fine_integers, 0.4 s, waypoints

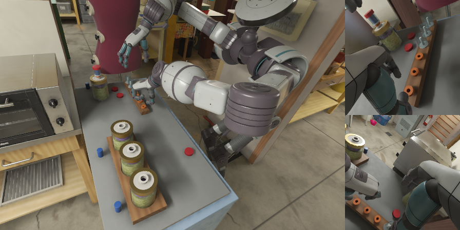R 683 -125 258, 1 0 -100, 92 39 0, 103, tips 21 -4 153, 33 120 155, 9 120 155. L 663 -14 75, 1 0 -100, -80 60 0, 23, tips 24 -28 133, 25 -89 135, 9 -54 93. Camera 783 772 673, -27 -71 -64, -96 27 11
68280,-12518,25816,17255,26162,3,10331,2141,-385,15314,3343,11955,15453,870,12018,15474,66341,-1353,7548,-13973,28062,1,2327,2407,-2768,13324,2487,-8859,13533,859,-5411,9284

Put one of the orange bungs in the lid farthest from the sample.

68287,-12513,25821,17256,26163,7,10386,2129,-372,15314,3341,11954,15452,867,12034,15475,66043,-1343,5277,-13958,28103,76,2383,2411,-2713,13369,2509,-8931,13545,886,-5473,9345
